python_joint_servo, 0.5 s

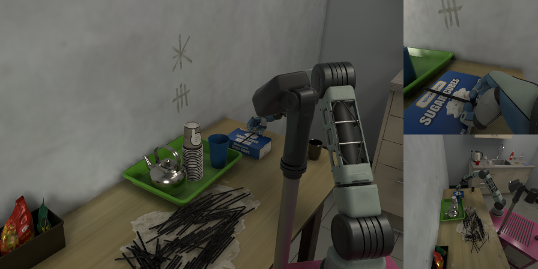R joints 0 38 -3 90 61 67 -67, 915 77 53, -45 45 -77, 71 70 0, 5, tips 15 27 90, 15 51 92, 5 37 63, -8 34 56, -18 32 50. Camera -521 488 852, 87 -12 -48, -13 -99 0
arm.servo_j([-0.007, 0.661, -0.053, 1.575, 1.071, 1.164, -1.166])
arm.gripper.move(0.005)
arm.move_thumb(0.015, 0.027, 0.090)
arm.move_index(0.015, 0.051, 0.092)
arm.move_middle(0.005, 0.037, 0.063)
arm.move_ring(-0.008, 0.034, 0.056)
arm.move_little(-0.018, 0.032, 0.050)

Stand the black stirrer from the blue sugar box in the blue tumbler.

arm.servo_j([-0.007, 0.661, -0.052, 1.576, 1.072, 1.163, -1.167])
arm.gripper.move(0.000)
arm.move_thumb(0.014, 0.031, 0.090)
arm.move_index(0.016, 0.043, 0.092)
arm.move_ring(-0.008, 0.035, 0.056)
arm.move_little(-0.017, 0.032, 0.050)
